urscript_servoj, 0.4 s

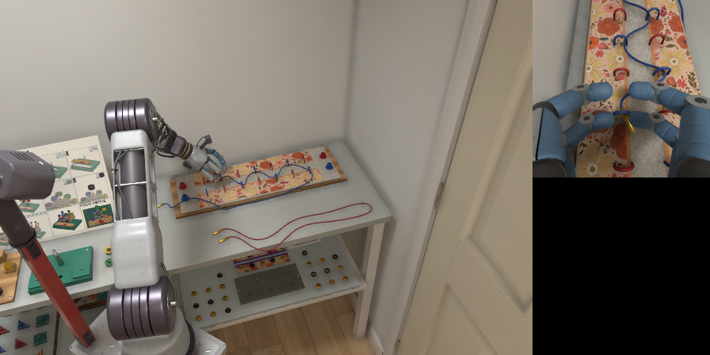R joints -37 48 90 119 -54 34, 916 248 59, 50 -50 -70, -70 -72 1, 15, tips 18 -16 131, 18 16 131, -18 16 130, -18 -16 130. Torso joints 376. Camera -12 -548 1082, 62 41 -66, 51 -86 -5
servoj([-0.6466, 0.8358, 1.5793, 2.0834, -0.9373, 0.5959])
rq_move(224)
set_thumb([0.018, -0.016, 0.131])
set_index([0.018, 0.016, 0.131])
set_middle([-0.018, 0.016, 0.130])
set_ring([-0.018, -0.016, 0.130])
set_torso([0.376])

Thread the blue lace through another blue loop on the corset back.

servoj([-0.6525, 0.8402, 1.5805, 2.0836, -0.9391, 0.6037])
rq_move(223)
